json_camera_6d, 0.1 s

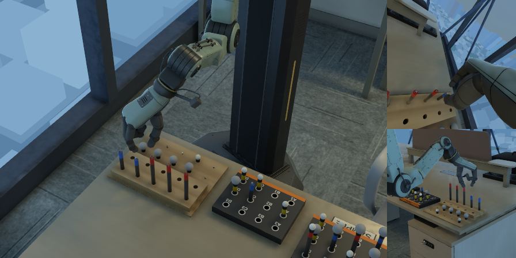R -138 43 1486, -6 75 66, -90 25 -36, 14, tips 19 33 148, 21 79 150, 8 53 89, -13 48 80. Camera 1204, 0 -73 -68
{"arm": {"position": [-0.138, 0.043, 1.486], "rotation": [0.430, 0.619, -0.658, -0.901, 0.248, -0.355], "gripper": 0.014, "thumb": [0.019, 0.033, 0.148], "index": [0.021, 0.079, 0.150], "middle": [0.008, 0.053, 0.089], "ring": [-0.013, 0.048, 0.080]}}

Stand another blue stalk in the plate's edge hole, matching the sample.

{"arm": {"position": [-0.159, 0.058, 1.508], "rotation": [0.428, 0.620, -0.658, -0.901, 0.241, -0.360], "gripper": 0.014, "thumb": [0.019, 0.033, 0.148], "index": [0.021, 0.079, 0.150], "middle": [0.008, 0.053, 0.089], "ring": [-0.014, 0.048, 0.079]}}
